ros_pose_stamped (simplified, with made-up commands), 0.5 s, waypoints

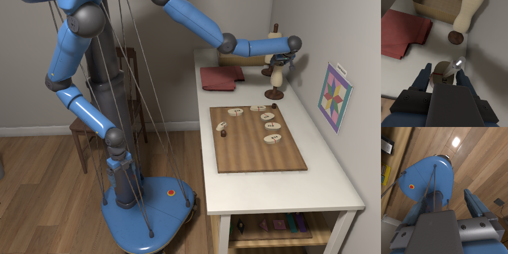R 92 -216 732, 0 0 -100, -27 -96 0, 94. L 498 668 1006, -39 59 -71, 83 56 1, 63. Base. Camera 835 -899 1683, -40 71 -58, 88 48 -3
right_pose: {position: {x: 0.0917, y: -0.2161, z: 0.7320}, orientation: {x: -0.991, y: 0.135, z: 0.000, w: 0.000}}
right_gripper: {position: 0.0940}
left_pose: {position: {x: 0.4980, y: 0.6680, z: 1.0056}, orientation: {x: -0.433, y: -0.815, z: -0.186, w: 0.336}}
left_gripper: {position: 0.0625}
base: {forward: 0.0000, left: 0.0000, turn_left: 0.000}

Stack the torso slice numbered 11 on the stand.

right_pose: {position: {x: 0.0919, y: -0.2160, z: 0.7320}, orientation: {x: -0.991, y: 0.135, z: 0.000, w: 0.000}}
left_pose: {position: {x: 0.5226, y: 0.6073, z: 1.0124}, orientation: {x: -0.481, y: -0.789, z: -0.205, w: 0.324}}
base: {forward: 0.0000, left: 0.0001, turn_left: 0.000}
